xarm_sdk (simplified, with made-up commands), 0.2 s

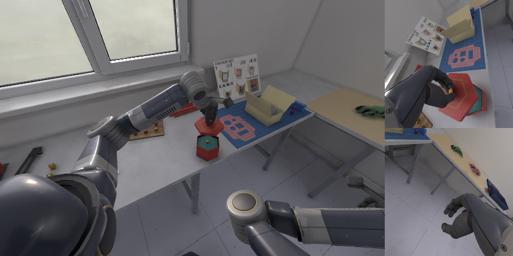R 439 -364 126, 2 -3 -100, 85 -53 4, 21, tips 15 29 124, 24 64 126, 7 65 126, -10 40 66, -22 39 59. L 586 159 203, 0 0 -100, -99 10 0, 6, tips 15 -35 124, 24 -56 126, 6 -55 126, -10 -42 57, -22 -41 53. Base. Camera 111 34 605, 68 30 -67, 40 -92 0
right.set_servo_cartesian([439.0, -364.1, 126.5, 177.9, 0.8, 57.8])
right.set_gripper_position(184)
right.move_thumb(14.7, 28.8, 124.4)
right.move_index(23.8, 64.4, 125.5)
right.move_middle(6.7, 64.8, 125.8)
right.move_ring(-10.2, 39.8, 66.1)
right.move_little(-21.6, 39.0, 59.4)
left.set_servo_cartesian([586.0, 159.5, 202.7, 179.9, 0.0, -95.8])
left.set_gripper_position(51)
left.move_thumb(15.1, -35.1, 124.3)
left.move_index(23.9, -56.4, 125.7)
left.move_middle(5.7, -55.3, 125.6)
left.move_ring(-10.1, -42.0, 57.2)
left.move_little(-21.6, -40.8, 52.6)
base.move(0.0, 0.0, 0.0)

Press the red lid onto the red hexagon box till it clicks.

right.set_servo_cartesian([439.1, -363.8, 126.5, 177.9, 0.9, 57.8])
right.set_gripper_position(186)
right.move_thumb(14.3, 28.7, 124.4)
right.move_index(23.7, 64.8, 125.5)
right.move_middle(6.6, 65.3, 125.8)
right.move_ring(-10.2, 39.9, 66.1)
right.move_little(-21.4, 38.9, 59.4)
left.set_servo_cartesian([586.2, 159.6, 199.9, 179.9, 0.0, -97.5])
left.set_gripper_position(0)
left.move_thumb(14.9, -41.9, 122.4)
left.move_index(23.0, -52.2, 123.9)
left.move_middle(6.4, -51.7, 123.7)
left.move_ring(-10.4, -41.4, 57.3)
left.move_little(-21.0, -40.4, 53.1)
base.move(0.0, 0.2, 0.0)
